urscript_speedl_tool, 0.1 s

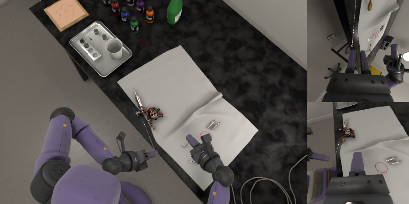R 134 936 197, -47 47 75, 85 0 53, 0. L 5 1002 152, 74 61 29, 57 -79 23, 12. Camera 1034, 1 94 33, 100 -1 0

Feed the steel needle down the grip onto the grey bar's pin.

speedl(in_tool([0.000, 0.000, 0.000, 0.00, 0.00, 0.00]), a=5) # right
rq_move(254) # right
speedl(in_tool([0.002, -0.029, 0.001, -0.66, 0.01, 0.01]), a=5) # left
rq_move(209) # left
